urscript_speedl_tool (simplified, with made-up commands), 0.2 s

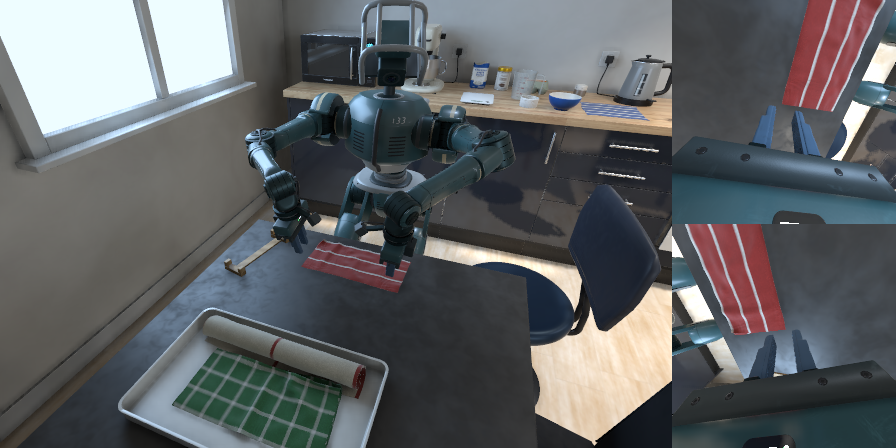R -95 597 831, 18 96 21, -37 26 -89, 24. L 142 595 734, 1 96 27, 36 -25 90, 24. Base. Camera 705, 0 54 84, 100 0 0

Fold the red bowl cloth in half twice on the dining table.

right: speedl(in_tool([0.026, -0.030, 0.023, -0.12, 0.01, 0.33]), a=5)
right: rq_move(149)
left: speedl(in_tool([0.023, 0.009, 0.015, -0.03, 0.00, 0.35]), a=5)
left: rq_move(143)
set_base([0.000, 0.000, 0.00])
